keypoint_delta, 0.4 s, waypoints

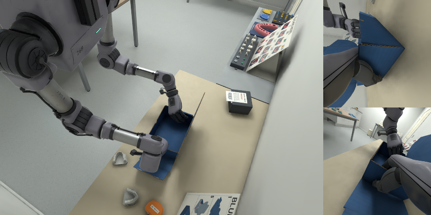R -8 923 464, -7 98 20, 40 -16 90, 0, tips 14 40 123, 21 51 124, 5 52 123, -11 52 121, -29 50 109. L 136 920 642, 63 75 -22, 30 2 95, 6, tips 13 -34 125, 21 -55 124, 5 -57 124, -12 -58 121, -30 -58 109. Base. Camera 944, 2 79 61, 100 -3 0

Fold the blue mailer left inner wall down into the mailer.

R519500490496500497493500499t508538477i498479488m500491495r501493497l500501500 L498505502498498487501497499t503487495i500502499m500501500r500500500l503500499 B500500500
